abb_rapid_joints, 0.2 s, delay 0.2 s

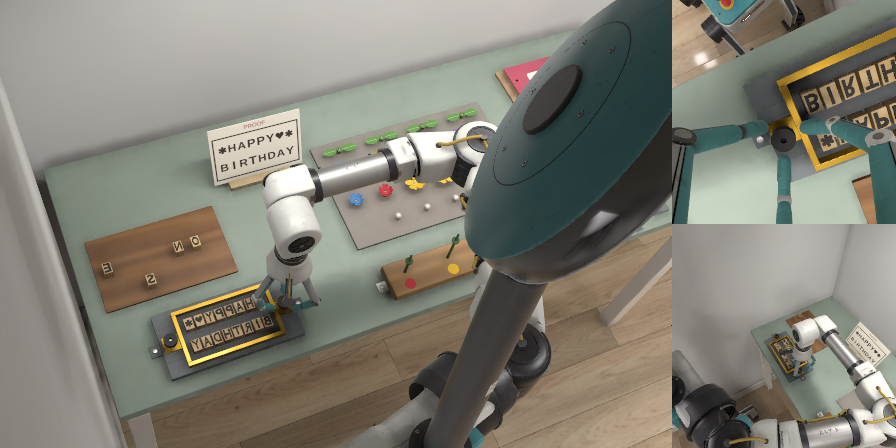R joints 94 40 -93 113 -92 87 -129, 437 -80 39, 0 0 -100, 93 37 0, 39, tips 0 -26 200, 23 13 200, -22 13 199. Torso joints 289. Base. Camera -88 420 1572, 34 -39 -86, -61 -79 11
MoveAbsJ [94.2,40.1,-93.1,112.8,-92.1,87.2,-129.0], vmax, fine, tool0;
g_MoveTo 39.1;
Set_thumb [0.0,-26.1,199.7];
Set_index [22.6,13.0,199.8];
Set_middle [-22.1,13.1,199.0];
Set_torso [289.4];
Set_base [0.0,0.0,0.0];

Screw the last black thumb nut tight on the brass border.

MoveAbsJ [94.1,40.2,-93.0,112.8,-92.2,87.2,-127.5], vmax, fine, tool0;
g_MoveTo 21.1;
Set_thumb [0.0,-15.1,199.7];
Set_index [13.6,8.0,199.8];
Set_middle [-13.1,8.2,200.0];
Set_base [0.1,0.1,0.0];
